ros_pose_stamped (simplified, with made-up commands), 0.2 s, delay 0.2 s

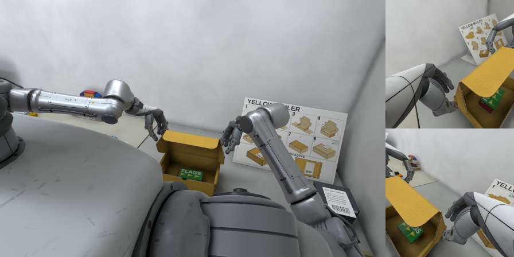R 652 -181 969, -9 32 -94, 93 37 3, 30, tips 15 28 134, 25 73 135, 7 74 135, -11 74 132. L 644 82 967, -7 -32 -94, -95 31 -3, 30, tips 15 -28 134, 24 -74 136, 7 -74 135, -11 -74 131. Base. Camera -45 -214 1437, 84 20 -50, 26 -96 6
right_pose: {position: {x: 0.6523, y: -0.1813, z: 0.9691}, orientation: {x: -0.549, y: -0.819, z: -0.108, w: 0.130}}
right_gripper: {position: 0.0297}
right_thumb: {thumb_x: 0.0148, thumb_y: 0.0276, thumb_z: 0.1344}
right_index: {index_x: 0.0249, index_y: 0.0731, index_z: 0.1349}
right_middle: {middle_x: 0.0067, middle_y: 0.0739, middle_z: 0.1352}
right_ring: {ring_x: -0.0114, ring_y: 0.0743, ring_z: 0.1318}
left_pose: {position: {x: 0.6439, y: 0.0817, z: 0.9674}, orientation: {x: 0.578, y: -0.799, z: 0.112, w: 0.126}}
left_gripper: {position: 0.0297}
left_thumb: {thumb_x: 0.0148, thumb_y: -0.0278, thumb_z: 0.1341}
left_index: {index_x: 0.0245, index_y: -0.0738, index_z: 0.1357}
left_middle: {middle_x: 0.0067, middle_y: -0.0737, middle_z: 0.1353}
left_ring: {ring_x: -0.0114, ring_y: -0.0741, ring_z: 0.1312}
base: {forward: 0.0000, left: 0.0000, turn_left: 0.000}

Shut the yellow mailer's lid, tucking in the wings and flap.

right_pose: {position: {x: 0.6400, y: -0.1558, z: 0.9612}, orientation: {x: -0.544, y: -0.822, z: -0.118, w: 0.116}}
right_thumb: {thumb_x: 0.0147, thumb_y: 0.0277, thumb_z: 0.1344}
right_middle: {middle_x: 0.0067, middle_y: 0.0741, middle_z: 0.1353}
left_pose: {position: {x: 0.6326, y: 0.0551, z: 0.9602}, orientation: {x: 0.576, y: -0.801, z: 0.120, w: 0.110}}
left_thumb: {thumb_x: 0.0148, thumb_y: -0.0272, thumb_z: 0.1347}
left_middle: {middle_x: 0.0066, middle_y: -0.0734, middle_z: 0.1350}
